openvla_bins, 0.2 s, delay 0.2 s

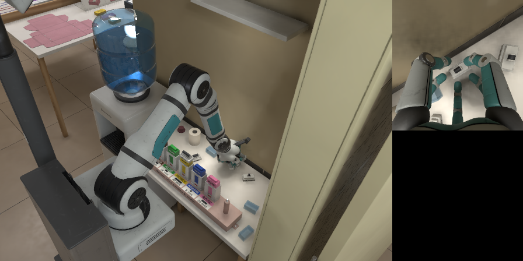R 176 125 1550, 37 37 85, -56 82 -11, 52, tips 0 -34 147, 32 -11 147, 20 28 147, -20 28 147, -32 -10 147. Base. Camera 1185, 3 -74 -68

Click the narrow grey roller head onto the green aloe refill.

128 131 131 128 128 128 66 128 130 128 126 129 128 126 126 128 130 126 128 130 129 128 128 128 128
